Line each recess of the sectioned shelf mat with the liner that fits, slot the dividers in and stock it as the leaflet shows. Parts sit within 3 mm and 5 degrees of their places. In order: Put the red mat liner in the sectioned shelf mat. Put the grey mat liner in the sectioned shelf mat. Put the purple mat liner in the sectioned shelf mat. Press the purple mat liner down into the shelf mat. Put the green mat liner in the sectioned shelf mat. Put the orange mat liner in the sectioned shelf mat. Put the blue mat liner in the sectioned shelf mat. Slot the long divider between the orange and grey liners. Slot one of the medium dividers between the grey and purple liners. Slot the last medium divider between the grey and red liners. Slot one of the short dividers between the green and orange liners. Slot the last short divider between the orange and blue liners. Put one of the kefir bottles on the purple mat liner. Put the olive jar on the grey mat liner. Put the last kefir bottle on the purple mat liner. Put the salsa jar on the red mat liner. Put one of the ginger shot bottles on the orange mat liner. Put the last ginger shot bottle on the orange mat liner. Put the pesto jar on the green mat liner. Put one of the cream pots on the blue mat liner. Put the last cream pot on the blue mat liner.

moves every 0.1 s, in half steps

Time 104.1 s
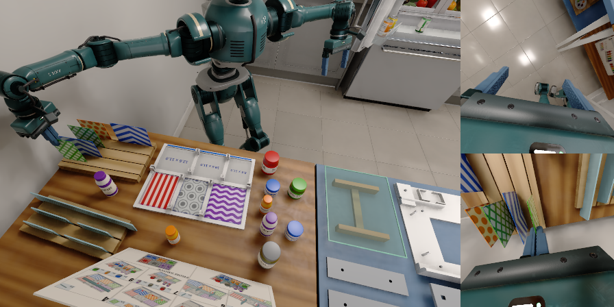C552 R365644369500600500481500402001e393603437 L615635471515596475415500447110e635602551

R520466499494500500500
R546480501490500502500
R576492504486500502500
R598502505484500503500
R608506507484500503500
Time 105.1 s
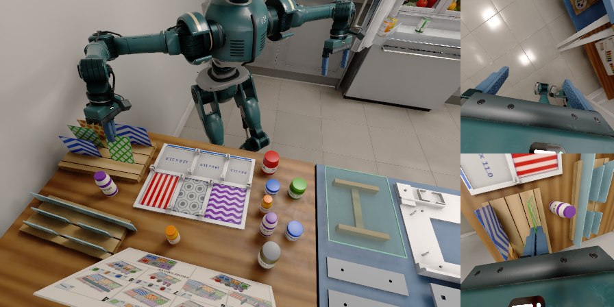C552 R412641371494596472482472406001e388607453 L615635471515596475415500447110e635602551

R612510506484500501500e502502488 Le498496502
R614508506484500501500e505500476
R612508506482500503500e511498464
R612508506482500503500
R612508506482500503500
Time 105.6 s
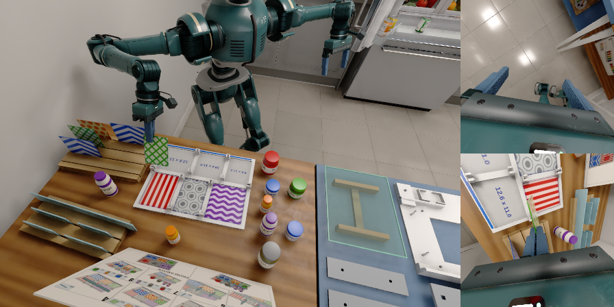C552 R441643373492590458483457412001e389606446 L615635471515596475415500447110e635602551

R612508506484500503500
R612506506484500503500
R612506506482500503500
R612506506482500503500
R610506506482500503500
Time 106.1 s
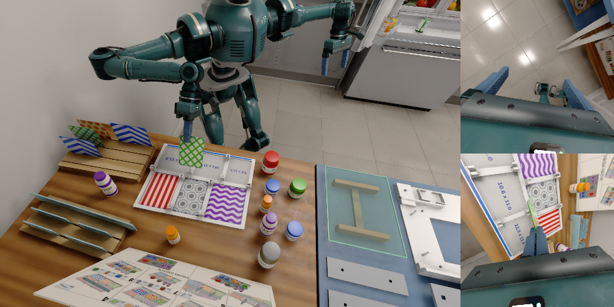C552 R470645374489582444484443419001e401605422 L615635471515596475415500447110e635602551

R610506506484500503500e597504391
R610506506482500503500e611502398
R610506506482500503500
R604508507484500503500
R598510507484500503500e620496440
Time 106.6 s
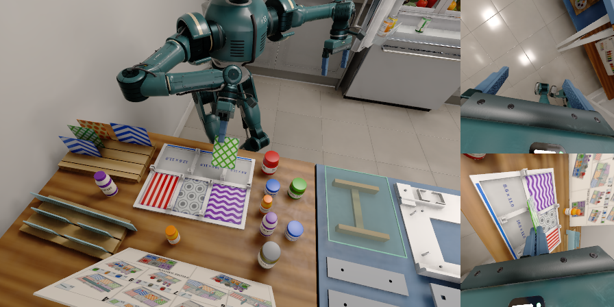C552 R499647376487573432485431429001e430607398 L615635471515596476415500447110e635602551

R576516506486500502500e601482463
R554520504490498502500e573480478
R526530501494498500500e540490491
R508540500e522490497
R500542500500500500500e512488498
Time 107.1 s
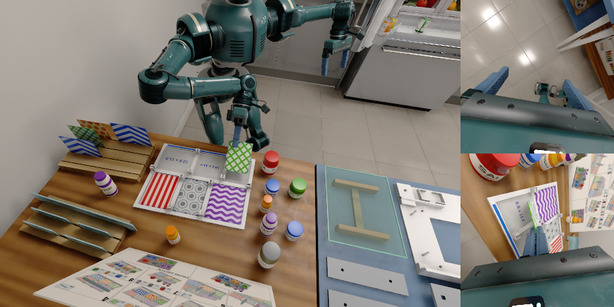C552 R508654377486567427487426434001e446603392 L615636471515596476415500447110e635602551

R500534500e510488498
R500518500
hold
hold
R504512496502500506500
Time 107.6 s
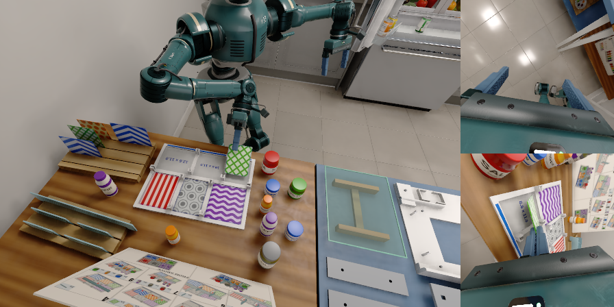C552 R508658377486568428487426434001e448602391 L615635471515596475415500447110e635602551

R510522490502502512500
R514518488500502510500
R512508492
R502506498498500494500
R494508498498498488500
